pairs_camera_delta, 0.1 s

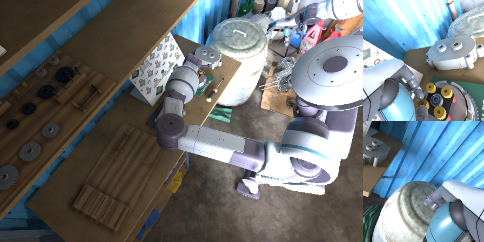R 614 -531 1369, 6 43 90, -68 -64 35, 119, tips 21 -14 152, 30 130 154, 6 130 155. L 64 -302 1351, 4 44 90, 17 88 -44, 4, tips 23 -41 133, 27 -75 135, 9 -54 88. Base. Camera 1185, -5 -43 -90

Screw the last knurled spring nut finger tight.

R: position x=+0 y=+0 z=+0 rotation rx=+0.0 ry=+0.1 rz=+0.0 thumb thumb_x=+0 thumb_y=+0 thumb_z=+0 | L: position x=-1 y=-1 z=+2 rotation rx=+1.3 ry=+7.0 rz=+13.3 grip=-4 thumb thumb_x=+2 thumb_y=-3 thumb_z=-1 index index_x=+0 index_y=+3 index_z=-1 middle middle_x=+0 middle_y=+0 middle_z=+1
